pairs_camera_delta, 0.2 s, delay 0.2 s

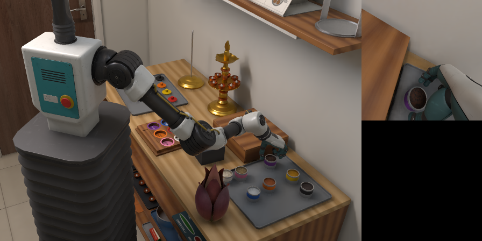R 379 149 1725, -2 83 55, 98 -11 19, 64, tips 15 7 125, 24 87 126, 7 86 126, -10 41 66, -22 39 60. Base. Camera 1924, 2 -83 -56

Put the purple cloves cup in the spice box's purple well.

position x=+0 y=+13 z=+8 rotation rx=+0.0 ry=+0.1 rz=-0.1 grip=-1 thumb thumb_x=+0 thumb_y=+0 thumb_z=+0 index index_x=+0 index_y=+1 index_z=+0 middle middle_x=+0 middle_y=+1 middle_z=+0 ring ring_x=+0 ring_y=+0 ring_z=+0 little little_x=+1 little_y=+0 little_z=-1 | base forward=+0 left=+0 turn_left=+0.0
